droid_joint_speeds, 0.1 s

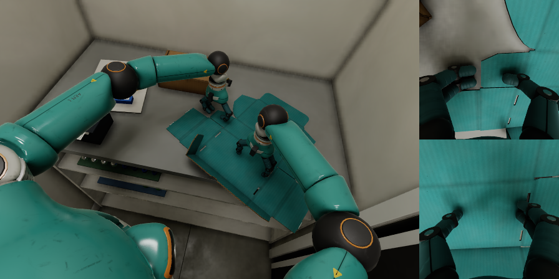R joints 98 29 -83 68 -87 80 -32, 545 -27 18, 2 -1 -100, 0 -100 1, 96, tips 0 -57 145, 12 57 147, -12 57 146. L joints 88 39 -72 48 -87 82 -64, 624 201 2, 0 -10 -99, 1 -99 10, 40, tips 0 29 129, 12 -28 131, -12 -28 131. Torso joints 471. Base. Camera 156 -113 667, 45 32 -83, 66 -75 7

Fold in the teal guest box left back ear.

[0.00, 0.00, 0.00, 0.00, 0.00, 0.00, 0.00, 0.35, 0.000, 0.000, 0.000, 0.000, 0.000, 0.000, 0.000, 0.000, 0.000, 0.01, -0.03, -0.01, 0.00, -0.01, 0.00, 0.04, 0.68, 0.000, 0.000, 0.000, 0.000, 0.000, 0.000, 0.000, 0.000, 0.000, 0.000, 0.000, 0.000, 0.00]
